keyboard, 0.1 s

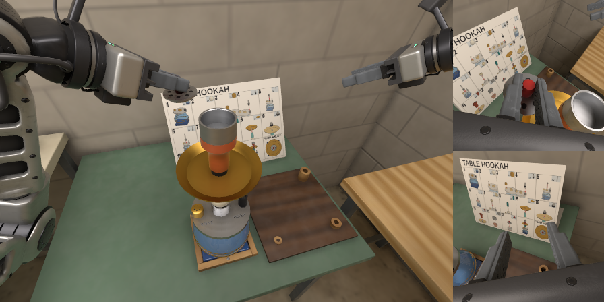R 288 192 449, -58 57 58, 70 0 71, 46. L -83 147 324, 60 50 63, 72 0 -69, 16. Base. Head 0 43. Camera 561, 0 68 73, 100 0 0

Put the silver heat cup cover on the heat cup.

L> d14 r7 s14 e2 x15
